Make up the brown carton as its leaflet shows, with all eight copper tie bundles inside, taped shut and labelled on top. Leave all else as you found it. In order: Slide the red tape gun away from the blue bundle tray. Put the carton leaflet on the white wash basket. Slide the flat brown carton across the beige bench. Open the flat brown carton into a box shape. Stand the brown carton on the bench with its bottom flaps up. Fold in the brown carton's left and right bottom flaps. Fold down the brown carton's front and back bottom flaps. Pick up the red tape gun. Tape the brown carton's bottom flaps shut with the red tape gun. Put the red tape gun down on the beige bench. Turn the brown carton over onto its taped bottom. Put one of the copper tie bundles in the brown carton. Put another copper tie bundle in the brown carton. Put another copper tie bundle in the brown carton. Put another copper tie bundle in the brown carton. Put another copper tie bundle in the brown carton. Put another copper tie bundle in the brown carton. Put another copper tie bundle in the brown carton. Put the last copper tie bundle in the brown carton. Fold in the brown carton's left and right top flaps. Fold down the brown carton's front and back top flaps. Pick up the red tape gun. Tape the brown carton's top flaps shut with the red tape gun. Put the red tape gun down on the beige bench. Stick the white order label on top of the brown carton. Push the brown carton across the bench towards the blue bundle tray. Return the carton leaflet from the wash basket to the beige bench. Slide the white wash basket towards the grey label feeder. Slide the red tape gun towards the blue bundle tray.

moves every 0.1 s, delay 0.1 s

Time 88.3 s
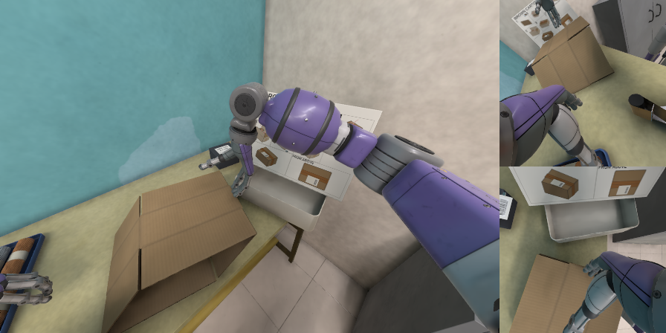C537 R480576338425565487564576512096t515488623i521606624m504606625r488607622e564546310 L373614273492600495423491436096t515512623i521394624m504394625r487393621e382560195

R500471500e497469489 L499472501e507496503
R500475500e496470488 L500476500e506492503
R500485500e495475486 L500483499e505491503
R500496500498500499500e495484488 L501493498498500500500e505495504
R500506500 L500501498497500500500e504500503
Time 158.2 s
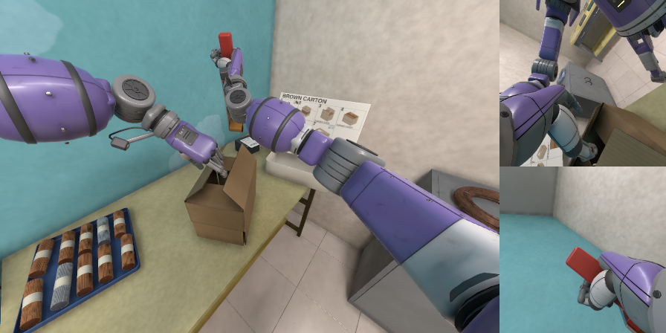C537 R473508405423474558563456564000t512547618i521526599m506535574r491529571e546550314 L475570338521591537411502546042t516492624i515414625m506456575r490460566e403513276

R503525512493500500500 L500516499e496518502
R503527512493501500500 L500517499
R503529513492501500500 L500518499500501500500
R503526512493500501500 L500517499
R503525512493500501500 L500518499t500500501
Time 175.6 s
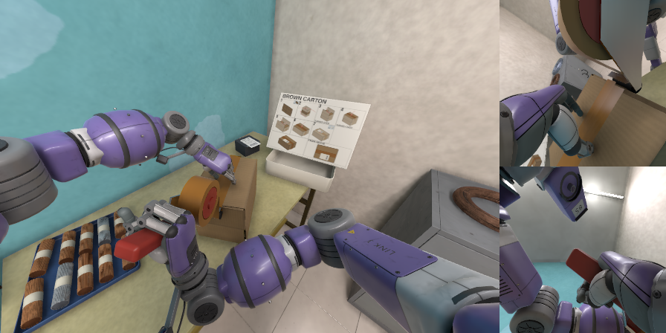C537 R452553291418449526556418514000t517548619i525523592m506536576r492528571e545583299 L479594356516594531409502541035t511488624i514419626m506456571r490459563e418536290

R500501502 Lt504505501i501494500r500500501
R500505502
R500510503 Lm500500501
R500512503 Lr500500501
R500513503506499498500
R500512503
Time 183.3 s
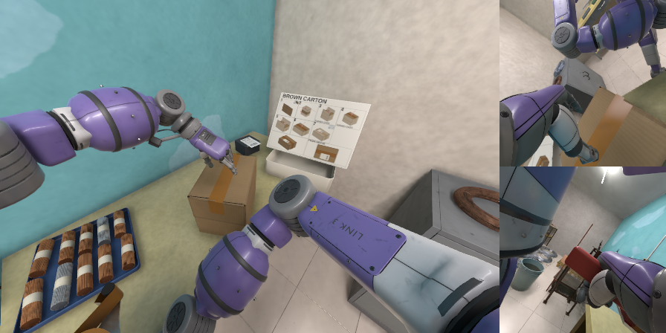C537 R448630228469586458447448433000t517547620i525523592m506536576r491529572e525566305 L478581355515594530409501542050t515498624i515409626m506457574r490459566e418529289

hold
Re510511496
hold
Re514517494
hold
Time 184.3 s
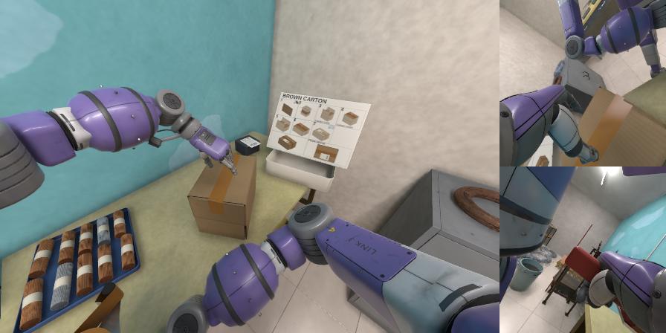C537 R448630228469585458448448433000t517547620i525523592m506536576r491529572e535581300 L478581355515594530409501542050t515498624i515409626m506457574r490459566e418530289

Re499497502
Re499497502
Re500497502
R501501500e500499501
R500511500e502507495
R500523500e504517488
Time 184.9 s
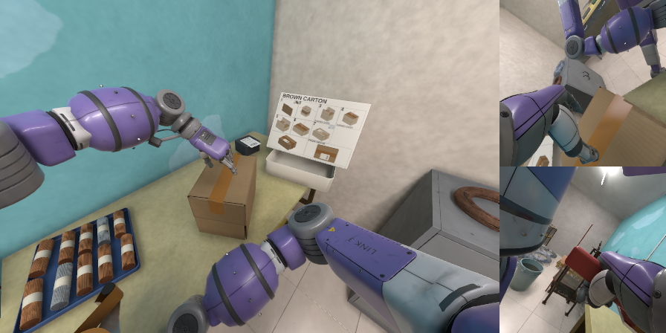C537 R448630228468585458448448433000t517547620i525523592m506536576r491529572e535581299 L478581355515594530409501542050t515498624i515409626m506457574r490459566e418529289

R500529500e505521483
R500530500e504520482
R500531500e503519482
R499528500e501517483
R499518500e500510490
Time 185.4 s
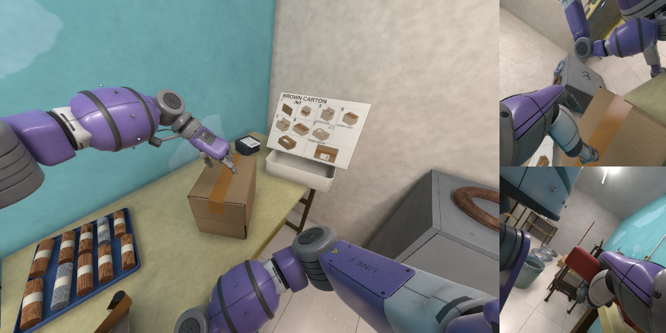C537 R448644228469585458448447433000t517547620i525523592m506536576r491529572e537591291 L478581355515594530409501542050t515498624i515409626m506457574r490459566e418529289

Re500502498
R501500501e500498502
R501499501e500498502
Re500498501
R500499500502500502500e500499501
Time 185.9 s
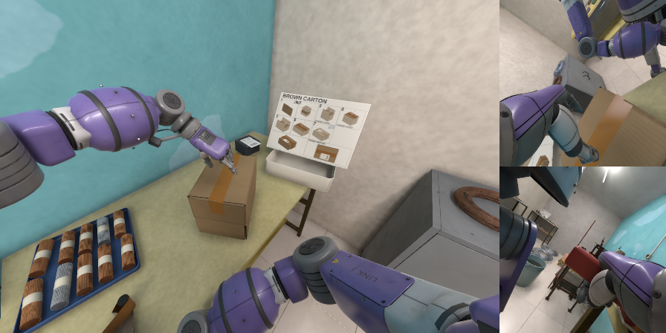C537 R447649228469585458448448433000t517547620i525523592m506536576r491529572e537594288 L478581355515594530409501542050t515498624i515409626m506457574r490459566e418529289

Re500499501
hold
R500501501
R501503502
R501505502502501501500
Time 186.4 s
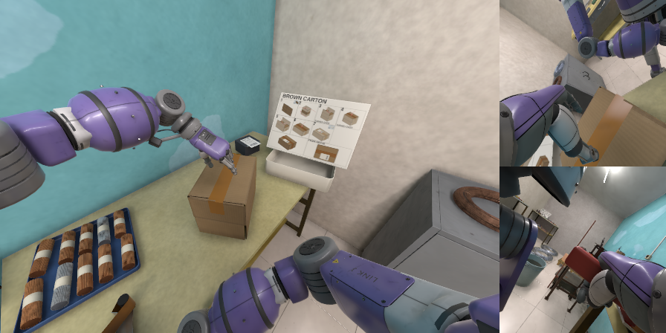C537 R447649228468585458448447432000t517547620i525523592m506536576r491529572e538594288 L478581355515594530409501542050t515498624i515409626m506457574r490459566e418530289

R501505502
R501505501
R501505502
R500498500
hold
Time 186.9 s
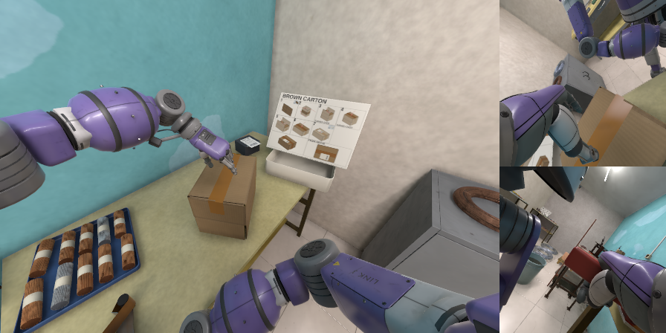C537 R448652229467586460448448432000t517547620i525523592m506536576r491529572e538595287 L478581355515594530409501542050t515498624i515409626m506457574r490459566e418530289

hold
hold
hold
hold
R500500500500500500500t507510496i501497496m500499497r500500498
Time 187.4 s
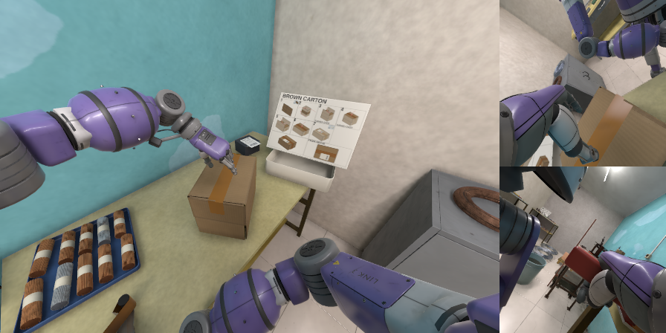C537 R448651229467585459448448432000t517547620i525523592m506536576r491529572e538594287 L478581355515594530409501542050t515498624i515409626m506457574r490459566e418530289

Rt499500499i501500500m500500499r500499500
Rt499498499i502501501m500501500r500501500
Rt500498499i502502501m500501500r500501500
Rt500498500i502503502m500502500r500502500
Rt500496501i501505505m500502503r499503504
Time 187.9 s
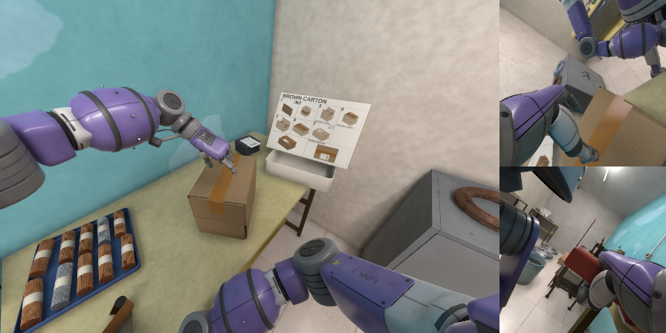C537 R448651229468586459447448433000t514545619i525524593m506536577r491529574e538594287 L478581355515594530409501542050t515498624i515409626m506457574r490459566e418530289

Rt499480504i497527524m499515530r497522533
Rt498471504i496550531m498536542r497546544
Rt502465503i500559525m499541537r498546535
Rt498473501i502541510m499540518r499537515
Rt500479501i501523502m500523507r500522505
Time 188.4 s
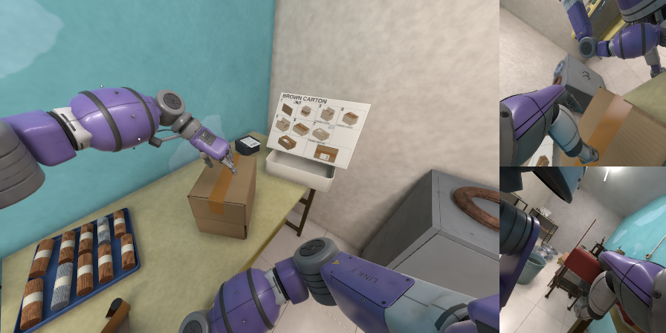C537 R448651229468586459448448432037t512517623i521571625m505567619r488570618e538594287 L478581355515594530409501542050t515498624i515409626m506457574r490459566e418530289

Rt502486501i500518499m500520501r500519501
Rt503489500i500514498m500518500r500517500
Rt502492499i500509498m500514500
Rt501494499i500504499r500507500
Rr500505499
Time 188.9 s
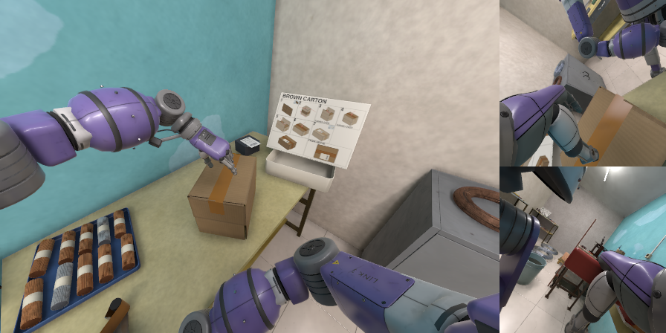C537 R448651229468586459448448432096t514492624i522604625m504604626r488602622e538594287 L478581355515594530409501542050t515498624i515409626m506457574r490459566e418530289

Rt501498500i499501500
hold
R502495502
R505487506
R508481510
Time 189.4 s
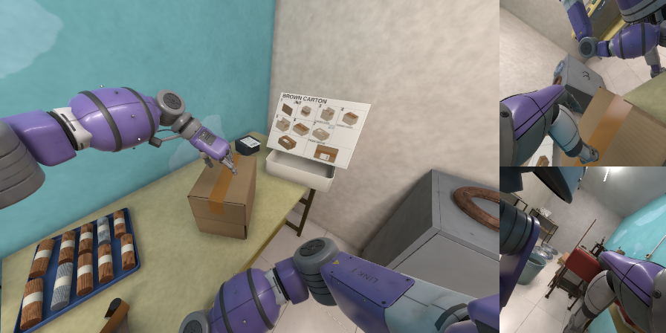C537 R448650229468586459448448432096t515487623i521606624m504606626r488607621e538594288 L478581355515594530409501542050t515498624i515409626m506457574r490459566e418530289

R508478511
R508475511
R508472510
R509469510
R509465511
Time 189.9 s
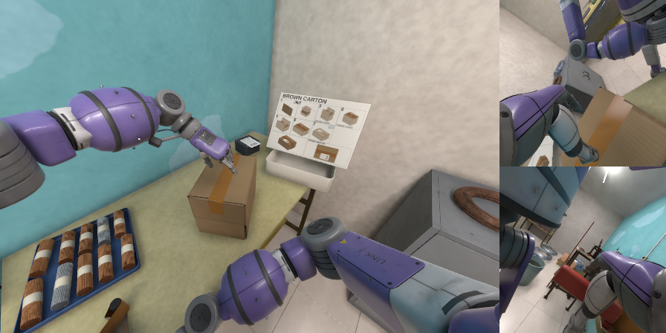C537 R452639234467586460448448432096t515488623i521606624m504606626r488607621e543586296 L478581355515594530409501542050t515498624i515409626m506457574r490459566e418530289

R509459511
R509455511
R507464508
R503482504
hold
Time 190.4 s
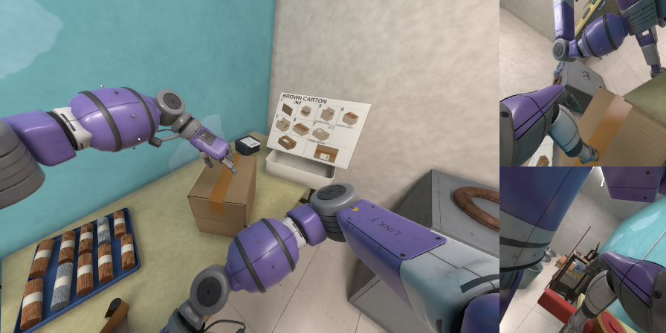C537 R457619239467586460448448432096t515488623i521606624m504606626r488607621e547571307 L478581355515594530409501542050t515498624i515409626m506457574r490459566e418530289

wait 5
R500500499
hold
hold
Lt503498500i502499500m500502500r500503500
Lt517484500i507491499m500506500r500501505
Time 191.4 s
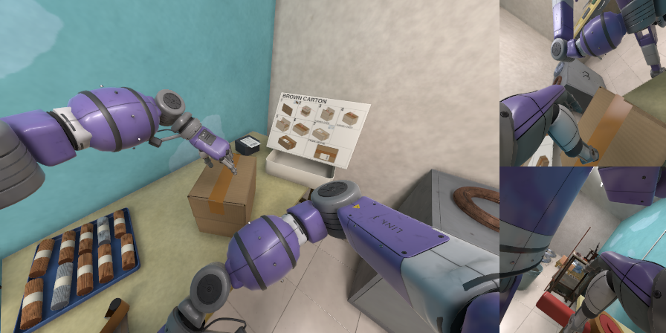C537 R457618239468585459448448432096t515488623i521606624m504606626r488607621e547570307 L478581355515594530409501542050t515498624i515409626m506457574r490459566e418530289

Lt516475501i507484497r499498508
Lt514470497i506484496m500504501r499498508
Lt510465490i504485495m500503503r499497509
Lt507465484i503485494m500502504r499497508
Lt503468481i502486493m500502504r499496509
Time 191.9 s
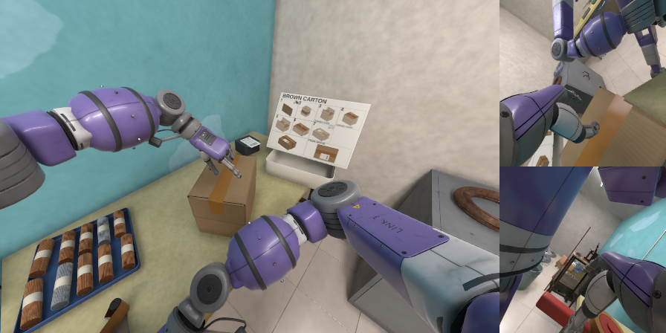C537 R457618239468585459448448432096t515488623i521606624m504606626r488607621e547570307 L478581355515594530409501542017t536458619i524387621m506464577r489458578e418530289

Lt499472478i501490494m500502504r500495508
Lt497476478i501493495m500502504r500494508
Lt497484484i500492494r500494508
Lt499492491i500491493r500493508
Lt501497496i500491493r500492507
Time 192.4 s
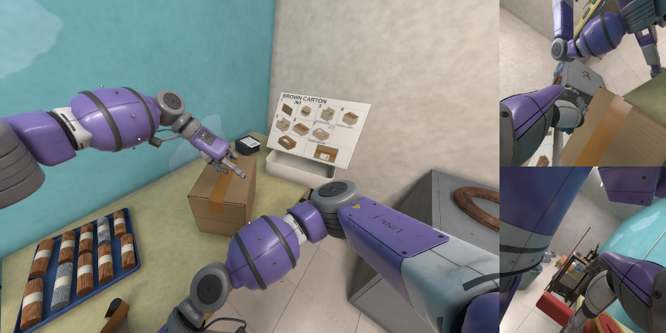C537 R457618239468585459448448432096t515488623i521606624m504606626r488607621e547570307 L478581355515594530409501542000t535419589i525371611m506467583r488450591e418530289

Lt502499498i501492492r500492507
Li501494494r499491507
Li501495495r499490506
Lr499490506
L500499500t501500499i501495494r500489505
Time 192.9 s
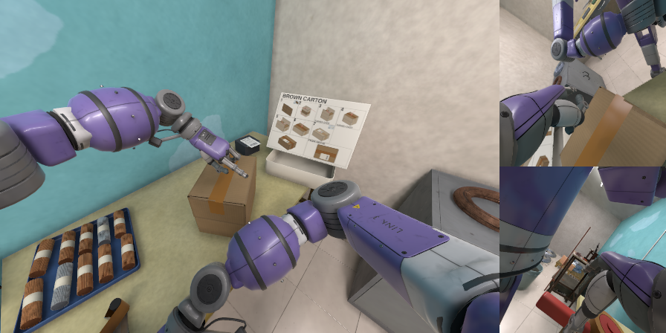C537 R457618239468585459448448432096t515488623i521606624m504606626r488607621e547570307 L478581355515594530409501542000t537417587i526361602m506467583r488436602e418530289

Li501496494r500488504
Li501496494r500488503
Lr499488503
Li500495494r499487502
Rt519508501i501511496m500488501r498514494 Lr499487501
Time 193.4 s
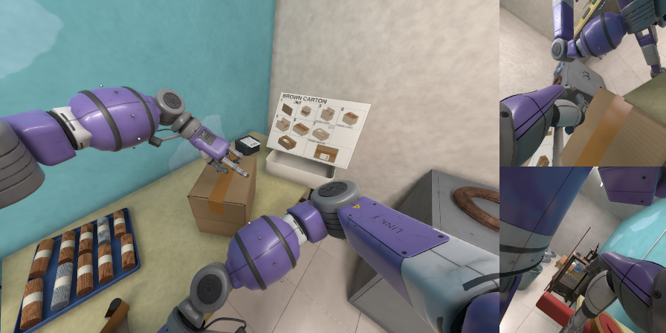C537 R457618239468585459448448432096t515488623i521606624m504606626r488607621e547570307 L478581355515594530409501542000t538417586i527357598m506467583r487417609e418529289

Rt519517503i502508497m499484501r497515494 Li500497496r499487500
Rt516532503i503507496m498485501r497515493 Li500500499r499486499
Rt509540501i502508496m499484499r498514491 Li500501501r499488499
Rt505540495i501508495m501484498r498514491 Li500502503r499490499
Rt504539489i501509494m501485497r498513490 Lr500493500
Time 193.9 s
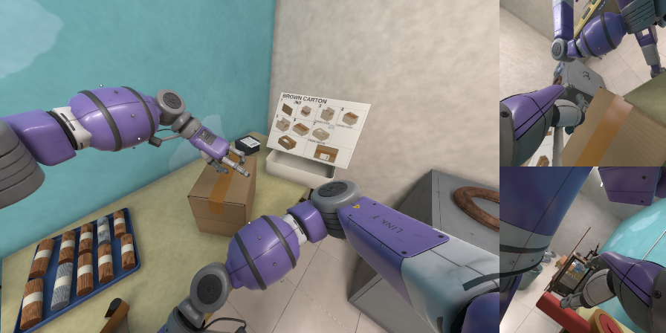C537 R457618239468585459448448432061t537525627i524619618m503583626r484629611e547570307 L478581355515594530409501542000t538417586i527355594m506467583r485395609e418529289

Rt503537484i501506496m501485496r499510492 Lr500495500
Rt500532480i501506496m501486495r499508493 Lt504500499i500500499r500495501
Rt498523480i501506496m501486494r500506495 Lt510498494i500499498r500495500
Rt497514483i500506496m500487493r500503496 Lt510497493i500498497r499495500
Rt500507485m500487492 Lt508497492i500496495r499495500
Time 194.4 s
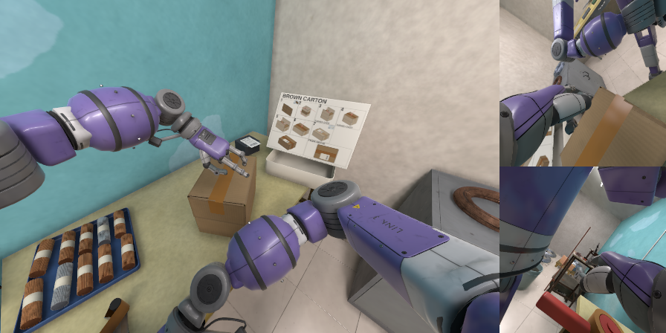C537 R457618239468585459448448432000t540577601i525626614m505559619r482644598e547570307 L478581355515594530409501542000t545416582i527357598m506467583r485386609e418529289

Rt509505486i500506495m500488492 Lt506496491r499496500
Rt509504488i501505495m501489491r500501500 Lt505496492i500498497r500496500
Rt508504489i501505495m501490490 Lt503497494r500495500 B501498500
Rt506504490i501505495m501491490 Lt502498496i500502502r500495499 B504493499
Rm500491489 Lt501499497i500502502r500495499 B508486497
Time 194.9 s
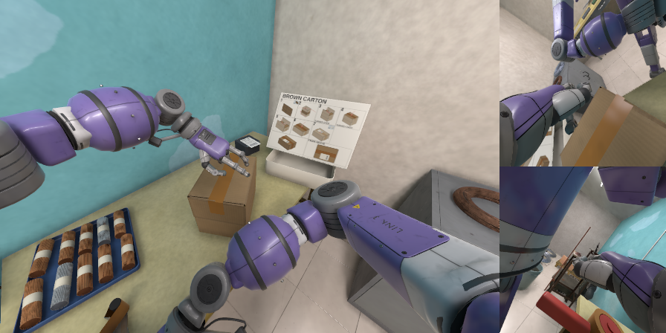C537 R457618239468586460448448432000t549585580i525631610m506541604r482645597e547570307 L478581355515594530409501542000t554410570i527354594m506467583r484378609e418529289

Ri500505495m500492489 Li500502502r500495499 B511478496
R502500502t501501498i500505495m500495491 Lr500495499 B515472495
Ri501505495m500498493 Lr500495498 B517467495
Ri501505495m500500495 Lr499495498 B518466494
Rt500501499i501505495m500501495 Lr499495498 B518465494
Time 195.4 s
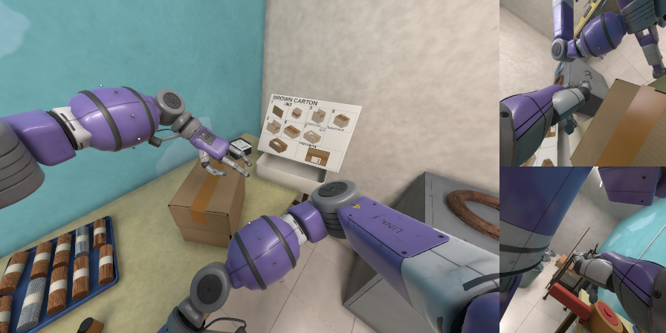C537 R457618239468586460448448432000t553588574i525633608m506532590r482645598e547570307 L478581355515594530409501542000t555409568i527357597m506467583r484370607e418529290

Rt501501498i500505495m500501496 Lr499495498 B518467494
Rt501502497i500505495m500501496 Lr500495497 B516471495
Rt501502496i500505495m500501497 Lr500495496 B513477496
Ri501505494 Lr500495496 B509483498
Rt501501497i501505494 B504491499
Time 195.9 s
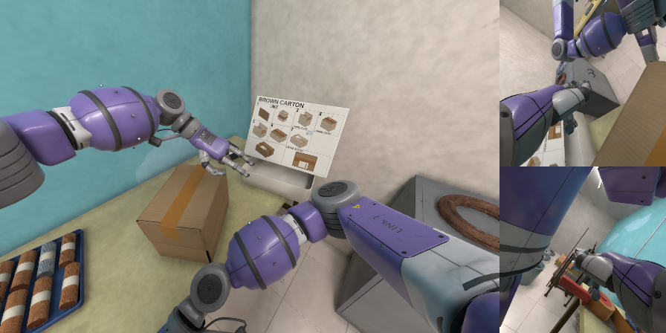C537 R456618239467585459448448432000t554590570i526638603m506533583r482645598e546570306 L478581355515594529409501542000t555410568i527357597m506467583r483361602e417529288

Ri501505495 Lr500497498
Lr500497497
Rt500500499i500505494
Rt499500499i500501498
hold
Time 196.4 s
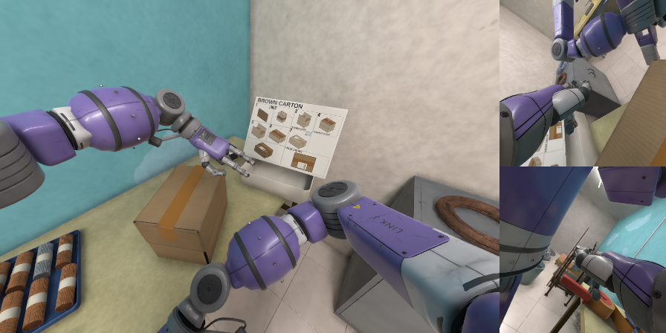C537 R457618239468585460448448432000t555591568i527644596m506533582r482645598e547571307 L478581355515594530409501542000t555410568i527357597m506467583r483356598e419529290

Rt499500500 Lr500499500
Rt499500500
Lt499500500
Rt501500500
hold
R500501500 L500502500t499500499e499506501
